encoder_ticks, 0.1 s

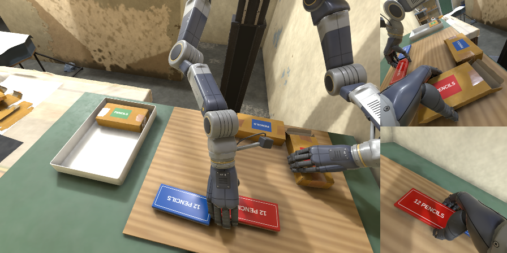R joints -3 60 -47 33 34 -45 31, 712 3 27, 0 26 -97, 100 4 1, 65, tips 16 7 125, 21 87 126, 4 87 125, -13 85 121, -28 83 109. L joints 26 53 -28 41 59 -106 -83, 518 236 34, -29 -2 -96, -6 100 0, 96, tips 17 14 122, 21 -100 125, 4 -98 126, -13 -97 122, -27 -103 103. Torso joints 580. Base. Camera 919 -87 547, -67 -12 -74, -20 98 3
2017,2731,1515,2422,2440,1539,2404,65,16,7,125,21,87,126,4,87,125,-13,85,121,-28,83,109,2342,2656,1729,2512,2724,838,1102,96,17,14,122,21,-100,125,4,-98,126,-13,-97,122,-27,-103,103,580,0,0,2048

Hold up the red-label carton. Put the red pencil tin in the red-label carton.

2016,2732,1516,2418,2443,1540,2401,51,14,25,124,21,77,125,4,81,124,-13,83,121,-28,84,109,2341,2657,1729,2507,2724,838,1103,81,15,2,126,21,-93,126,4,-96,126,-13,-94,122,-28,-103,103,580,0,0,2048
